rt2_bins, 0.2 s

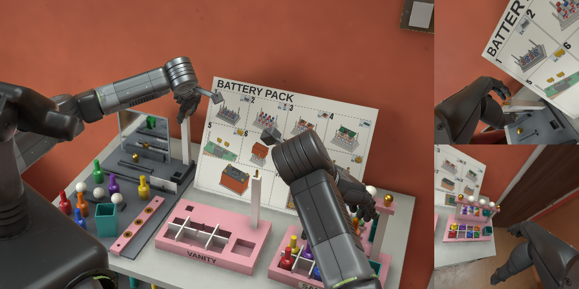R 459 -292 343, -1 0 -100, 96 -26 0, 96, tips 15 -12 123, 21 106 124, 4 106 125, -13 107 122, -28 104 102. L 671 310 202, -11 29 -95, -94 -35 0, 36, tips 15 -21 125, 24 -72 125, 6 -72 125, -10 -40 66, -22 -39 60. Camera -201 -626 1039, 59 55 -59, 68 -73 -1

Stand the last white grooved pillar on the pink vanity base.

0 128 128 128 128 128 128 0 128 128 128 128 128 128 128 128 128 128 128 128 128 128 128 128 128 117 128 128 128 160 128 128 128 128 128 128 128 128 128 128 128 128 128 128 128
